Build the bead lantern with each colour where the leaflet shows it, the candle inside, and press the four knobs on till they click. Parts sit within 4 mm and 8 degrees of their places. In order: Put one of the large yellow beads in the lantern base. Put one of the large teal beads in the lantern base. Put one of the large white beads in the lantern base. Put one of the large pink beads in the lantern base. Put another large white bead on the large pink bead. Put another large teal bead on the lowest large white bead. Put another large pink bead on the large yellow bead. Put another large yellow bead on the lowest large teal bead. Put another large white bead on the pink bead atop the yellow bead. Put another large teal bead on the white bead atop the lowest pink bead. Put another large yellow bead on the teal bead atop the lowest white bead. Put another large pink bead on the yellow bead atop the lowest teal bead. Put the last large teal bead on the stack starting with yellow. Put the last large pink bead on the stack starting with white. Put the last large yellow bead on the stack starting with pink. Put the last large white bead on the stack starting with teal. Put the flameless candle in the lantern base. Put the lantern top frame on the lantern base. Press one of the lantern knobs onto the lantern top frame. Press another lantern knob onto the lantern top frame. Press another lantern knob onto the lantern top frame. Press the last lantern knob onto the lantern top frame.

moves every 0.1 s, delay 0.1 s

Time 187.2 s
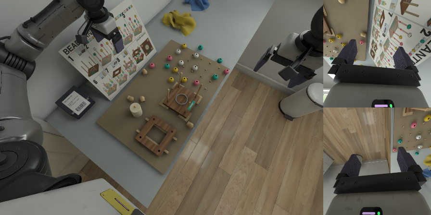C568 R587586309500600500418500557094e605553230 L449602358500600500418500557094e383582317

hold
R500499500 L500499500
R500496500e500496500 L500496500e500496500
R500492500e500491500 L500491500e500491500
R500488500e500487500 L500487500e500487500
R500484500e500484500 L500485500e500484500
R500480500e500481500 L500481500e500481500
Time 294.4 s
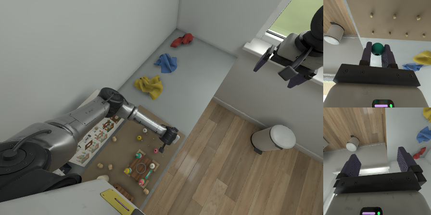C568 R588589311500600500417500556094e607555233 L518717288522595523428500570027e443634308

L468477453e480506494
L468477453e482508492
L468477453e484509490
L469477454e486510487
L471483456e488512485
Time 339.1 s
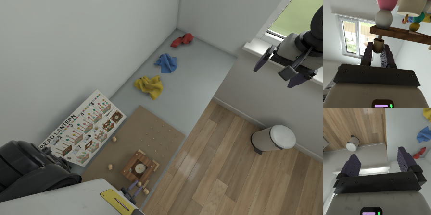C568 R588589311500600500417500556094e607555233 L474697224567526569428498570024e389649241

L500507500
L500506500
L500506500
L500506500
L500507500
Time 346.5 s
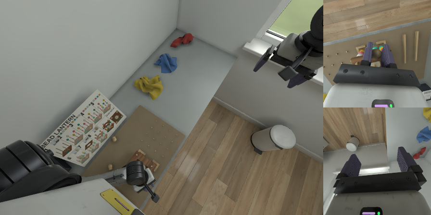C568 R587589311500600500417500556094e607555233 L486696223525587458414499449024e396650223

L504501528469519488500
L503501529469518490500
L502499528471517492500
L502499521478513495500
L502499513486509498500
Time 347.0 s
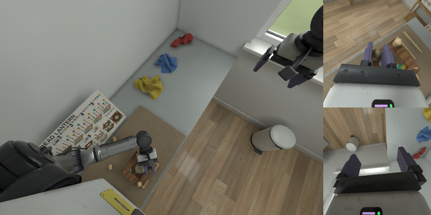C568 R587589311500600500417500556094e607555233 L488695239515541410401500484024e409657252

L500500506493505499500e509501513
hold
hold
hold
L500501499500500500490
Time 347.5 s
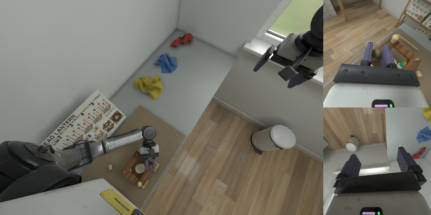C568 R588589311500600500417500556094e607555233 L488695242510532406401501490024e411657255

L500503499
L500506498
L500507499
L500507500
L500507501
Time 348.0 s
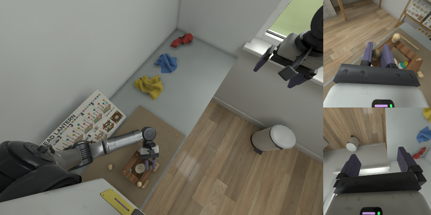C568 R587589311500600500417500556094e607555233 L488697241510532406401500490024e412657255

L500507500
L500506500
L500506500
L500507500501500501500
hold
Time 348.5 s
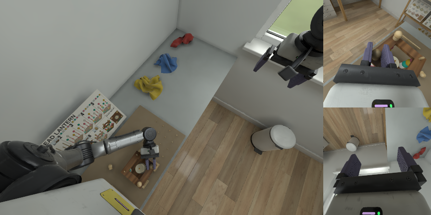C568 R587589311500600500417500556094e607555233 L488700241509531405400501490024e413657255

hold
L500505499
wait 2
L500503499
L500502499
L500500499
L500499499
hold
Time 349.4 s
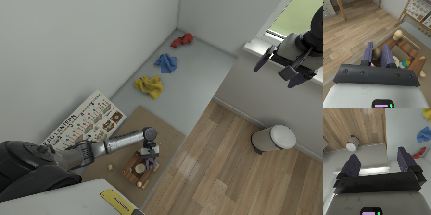C568 R588589311500600500417500556094e607555233 L488700241509532406400500490024e413657255

L500499500
hold
hold
L500500500500500500512
hold
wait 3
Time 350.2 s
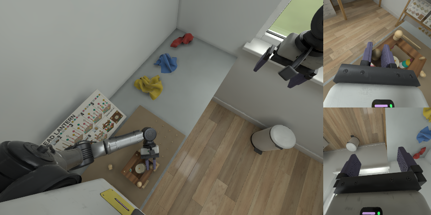C568 R588589311500600500417500556094e607555233 L488700241509532406400500490029e413657255

hold
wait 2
L499492501500499500503
L496483503502498500500
L490476506505497501500
L484474510509495502500
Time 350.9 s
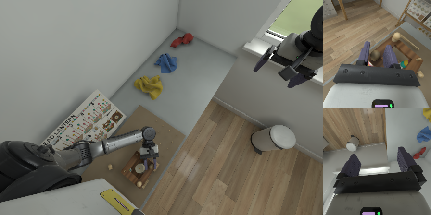C568 R588589311500600500417500556094e607555233 L487697242511534406401500489036e410657255

L473486517514491503500
L464503523519488504500
L457517527522487505500
L455524529523486507500e455474491
L455529530522486508500e462475488
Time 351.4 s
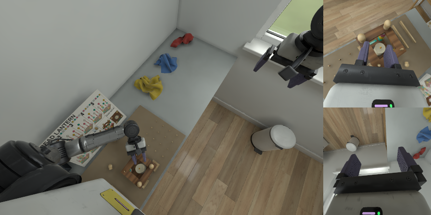C568 R588589311500600500417500556094e607555233 L471693252523560423404500472039e388647255

L456532529522486509500e468478487
L456534529521486510500e475481486
L456535528520487511500
L456536528520487512500
L456536528519486513500
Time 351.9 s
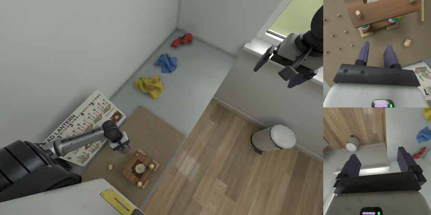C568 R587589311500600500417500556094e607555233 L447710268524588460415500448039e372636248

L457534526517487514500
L462530524515488513500
L471523517512491510500
L481515510507494507500
L491508505503497504500
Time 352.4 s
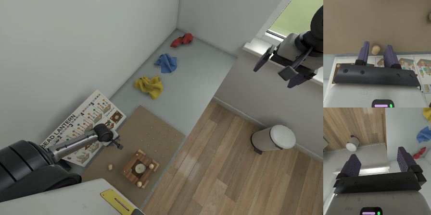C568 R587589311500600500417500556094e607555233 L426727281508599492428500430039e371635240

hold
hold
hold
hold
L500501500500506500500
L500502500500512500500
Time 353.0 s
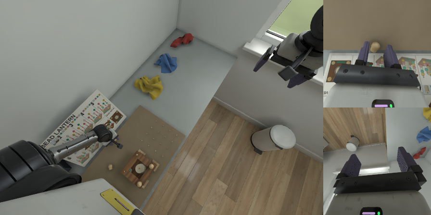C568 R588589311500600500417500556094e607555233 L423729282505600495429500429039e372636240

L499502500501514500500
L499503499500513500500
L499507499500508500500
L500510501
L501513500
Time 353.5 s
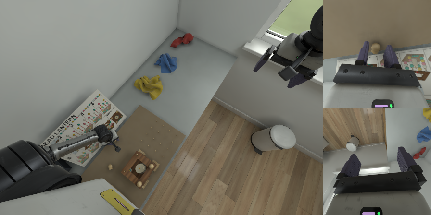C568 R587589311500600500417500556094e607555233 L423731282504600494417500445039e371635243

L500514500500500500479
L500512500
L500507500
L500503500
hold
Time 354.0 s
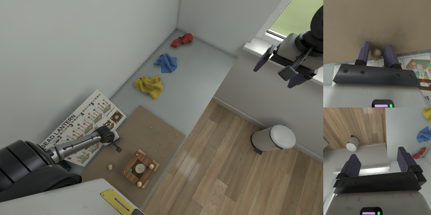C568 R588589311500600500417500556094e607555233 L423737282504600495417500445031e375638244

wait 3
L500500500500500500492
hold
hold
L500490500
L501479498498499499500
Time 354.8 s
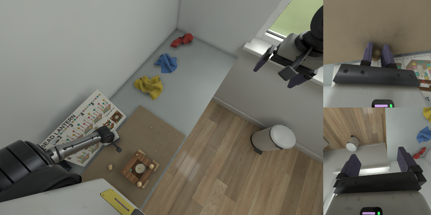C568 R588589311500600500417500556094e607555233 L423736282504600495417500445024e374638243

L505469491493498496500
L512462480487498491500e480480507
L520461468479497485500
L526464459471495479500
L530466454468494476500
